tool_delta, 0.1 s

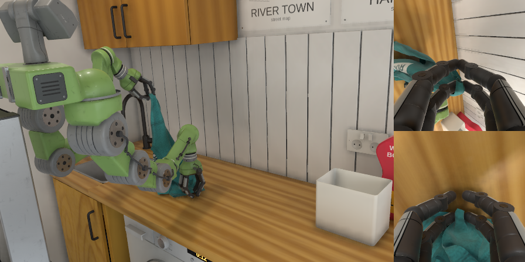R -65 646 1372, 0 100 0, -88 1 -47, 7, tips 18 -11 147, 18 12 147, -18 14 146, -18 -12 147. L -224 243 1515, 56 69 47, 57 -73 39, 0, tips 18 3 147, 18 -6 149, -18 -5 148, -18 10 148. Base. Camera 1567, -2 27 96, 100 8 0

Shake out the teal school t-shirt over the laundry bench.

R500500500500500500493t500505500i500494500m500496500r500506500 L500500500500500500501t500473483i500540472m500537474r500462475 B500500500
